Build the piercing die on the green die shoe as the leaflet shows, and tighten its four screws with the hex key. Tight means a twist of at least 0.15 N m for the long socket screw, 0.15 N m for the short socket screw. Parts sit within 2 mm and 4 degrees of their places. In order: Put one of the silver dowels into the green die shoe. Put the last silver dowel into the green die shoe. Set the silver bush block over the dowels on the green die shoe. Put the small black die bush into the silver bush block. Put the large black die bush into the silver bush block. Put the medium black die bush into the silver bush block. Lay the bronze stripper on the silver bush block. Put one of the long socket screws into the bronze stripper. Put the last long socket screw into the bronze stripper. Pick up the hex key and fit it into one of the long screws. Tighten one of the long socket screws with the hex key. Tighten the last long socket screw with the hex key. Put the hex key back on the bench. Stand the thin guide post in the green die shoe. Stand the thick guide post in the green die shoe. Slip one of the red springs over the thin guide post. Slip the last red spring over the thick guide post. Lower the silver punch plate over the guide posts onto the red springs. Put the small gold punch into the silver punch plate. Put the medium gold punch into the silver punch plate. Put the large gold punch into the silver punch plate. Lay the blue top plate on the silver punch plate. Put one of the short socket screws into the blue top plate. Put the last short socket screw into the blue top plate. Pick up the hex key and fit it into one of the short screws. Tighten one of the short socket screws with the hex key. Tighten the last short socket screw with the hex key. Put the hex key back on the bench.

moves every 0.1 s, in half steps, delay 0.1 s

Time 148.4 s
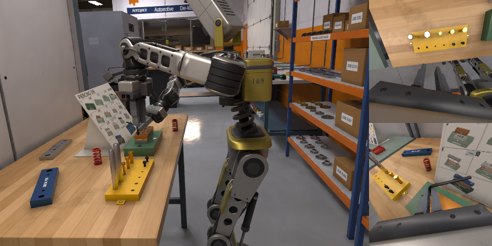C514 R446579540435552444435501576006e489539642 L463550454500600500541500591023e522513416

hold
hold
hold
R505494505
R518484515
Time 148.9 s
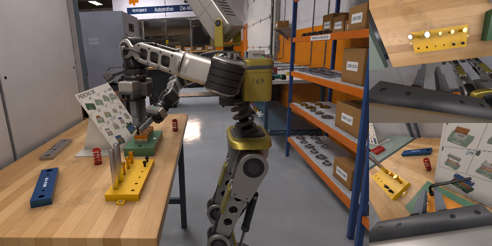C514 R446579541435552444435501576018e490539642 L463550454500600500541500591023e522513416

R523470520
R516454515502502498500
R502456508504508491482
R490472500506514480500
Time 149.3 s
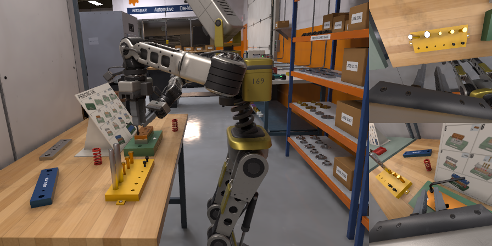C514 R450571544435554446437502577018e490534645 L463550454500600500541500591023e522513416

R485486497508518474500e466460467
R483496498510520471500e465460461
R483500498510522471500
R483502498510522469500
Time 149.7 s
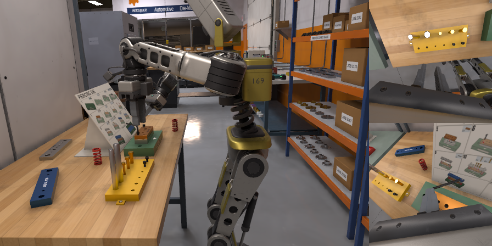C514 R447569544441569458449508585000e483526638 L463550454500600500541500591023e522514416

R484502500510522469500
R485502499510520471500
R485502497510520471500
R485502497510520471500
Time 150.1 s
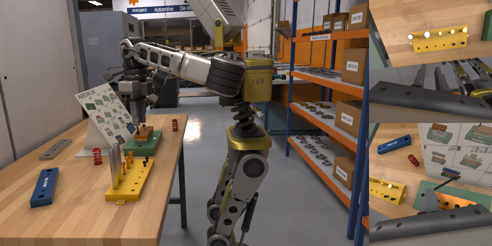C514 R443569543452583472465511593000e478522629 L463550454500600500541500591023e521514416

R485502497510522471500
R485500497510522471500
R487500499510520471500
R487500499510520471500
